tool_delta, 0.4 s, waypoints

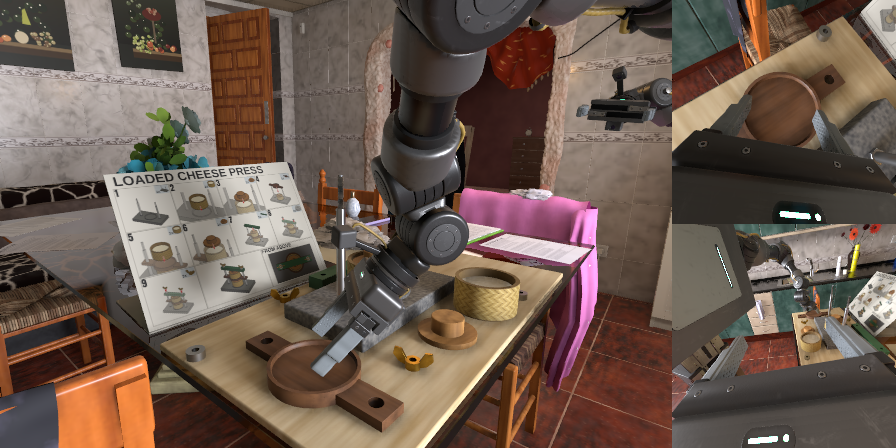R 603 -34 884, -65 10 -75, -76 -10 64, 110. L -21 275 472, -67 74 -3, -4 0 100, 86. Base. Camera 337, 0 23 97, 100 1 0

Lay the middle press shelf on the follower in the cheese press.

L493501522500500500500 B500500500
